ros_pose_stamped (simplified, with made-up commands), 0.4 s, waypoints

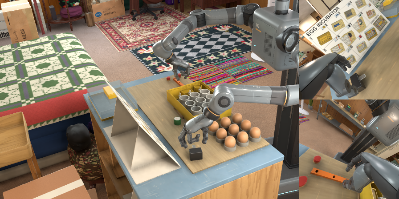R 514 -143 847, 0 0 -100, -100 8 0, 14, tips 17 25 124, 25 67 125, 6 44 75, -13 40 67. L 634 439 869, 1 0 -100, -100 9 -1, 60, tips 17 -9 124, 27 -85 125, 6 -85 124, -13 -40 67. Base. Camera 950 1445 1704, -13 -85 -51, -98 20 -9
right_pose: {position: {x: 0.5144, y: -0.1431, z: 0.8474}, orientation: {x: -0.679, y: 0.734, z: 0.003, w: 0.000}}
right_gripper: {position: 0.0137}
right_thumb: {thumb_x: 0.0168, thumb_y: 0.0254, thumb_z: 0.1238}
right_index: {index_x: 0.0254, index_y: 0.0673, index_z: 0.1246}
right_middle: {middle_x: 0.0056, middle_y: 0.0439, middle_z: 0.0754}
right_ring: {ring_x: -0.0131, ring_y: 0.0404, ring_z: 0.0667}
left_pose: {position: {x: 0.6342, y: 0.4387, z: 0.8687}, orientation: {x: -0.674, y: 0.739, z: -0.002, w: 0.005}}
left_gripper: {position: 0.0600}
left_thumb: {thumb_x: 0.0169, thumb_y: -0.0085, thumb_z: 0.1238}
left_index: {index_x: 0.0270, index_y: -0.0849, index_z: 0.1246}
left_middle: {middle_x: 0.0056, middle_y: -0.0852, middle_z: 0.1244}
left_ring: {ring_x: -0.0131, ring_y: -0.0403, ring_z: 0.0667}
base: {forward: 0.0000, left: 0.0000, turn_left: 0.000}

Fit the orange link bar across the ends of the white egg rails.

right_pose: {position: {x: 0.5147, y: -0.1429, z: 0.8319}, orientation: {x: -0.679, y: 0.734, z: 0.002, w: 0.000}}
right_gripper: {position: 0.0138}
right_thumb: {thumb_x: 0.0168, thumb_y: 0.0250, thumb_z: 0.1239}
right_index: {index_x: 0.0251, index_y: 0.0675, index_z: 0.1246}
right_middle: {middle_x: 0.0056, middle_y: 0.0439, middle_z: 0.0755}
right_ring: {ring_x: -0.0131, ring_y: 0.0404, ring_z: 0.0668}
left_pose: {position: {x: 0.6341, y: 0.4388, z: 0.8687}, orientation: {x: -0.674, y: 0.739, z: -0.001, w: 0.005}}
left_gripper: {position: 0.0602}
left_thumb: {thumb_x: 0.0170, thumb_y: -0.0077, thumb_z: 0.1238}
left_index: {index_x: 0.0271, index_y: -0.0846, index_z: 0.1246}
left_middle: {middle_x: 0.0056, middle_y: -0.0858, middle_z: 0.1249}
left_ring: {ring_x: -0.0133, ring_y: -0.0403, ring_z: 0.0662}
